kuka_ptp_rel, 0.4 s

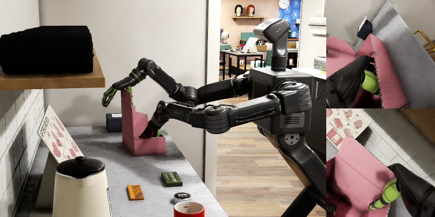R joints 70 22 -32 74 41 -79 10, 678 -175 191, 21 5 -98, 94 26 21, 96, tips 15 -12 123, 21 106 124, 4 106 126, -13 107 121, -28 103 103. L joints 77 6 -85 72 69 -50 -11, 554 -115 12, 24 6 -97, -28 96 -1, 73, tips 15 14 122, 15 -106 123, 6 -43 74, -10 -40 66, -22 -39 60. Torso joints 399. Base. Camera 815 1769 576, -17 -97 -20, -99 17 0

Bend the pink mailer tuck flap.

R: PTP_REL {A1 -4.80, A2 3.25, A3 0.93, A4 8.83, A5 0.13, A6 -2.01, A7 2.93}
L: PTP_REL {A1 -0.01, A2 -0.07, A3 0.02, A4 -0.18, A5 0.09, A6 0.01, A7 -0.14}
L: GRIP(57.6)
